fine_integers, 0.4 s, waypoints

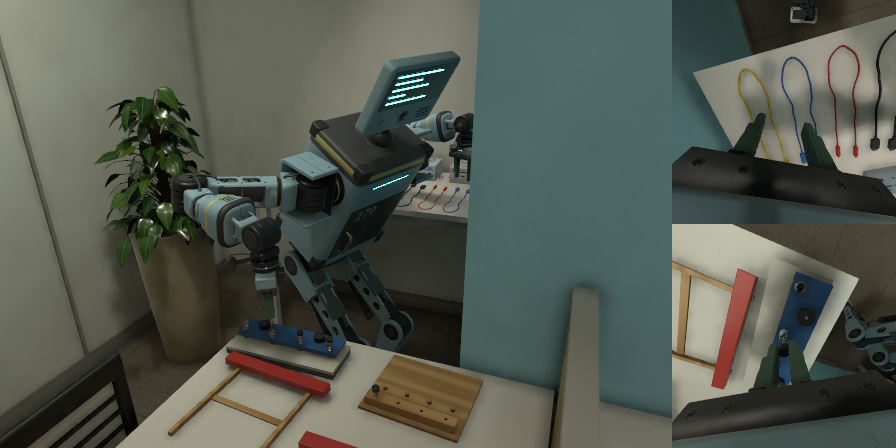R 228 -542 868, 0 0 -100, -79 62 0, 14. L 114 521 931, -1 1 -100, -99 13 1, 50. Base. Camera 1137 -1180 1547, -66 64 -38, 71 70 -5
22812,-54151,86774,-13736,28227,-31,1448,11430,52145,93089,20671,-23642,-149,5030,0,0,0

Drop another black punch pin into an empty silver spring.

22839,-54220,85757,-13743,28227,-21,660,11424,52147,93088,20671,-23643,-147,5030,3,-2,0
